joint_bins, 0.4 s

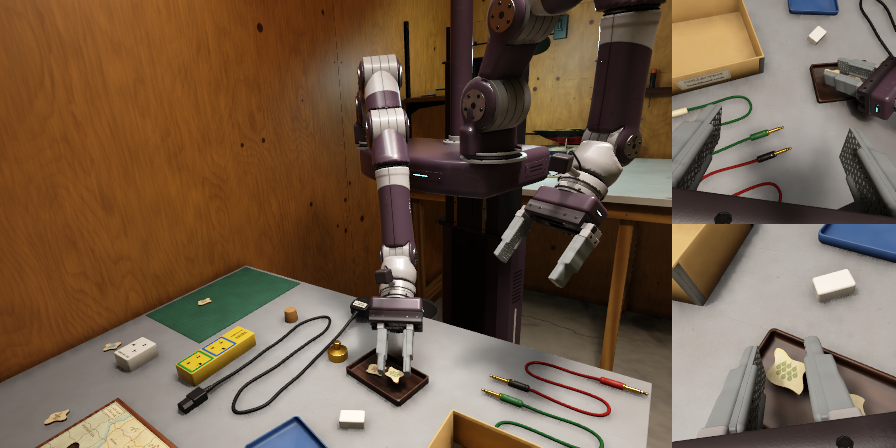R joints -56 64 58 38 -163 34 -7, 404 264 41, 58 57 -58, 70 -72 -1, 33. L joints 83 21 35 126 89 43 -2, 237 397 226, 67 -11 -73, -15 -99 1, 94. Torso joints 830. Base. Camera 779 734 504, -49 -81 -31, -84 54 -9

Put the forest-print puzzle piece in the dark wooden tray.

128 126 129 129 127 128 128 82 128 127 128 129 126 128 129 255 123 128 128 128
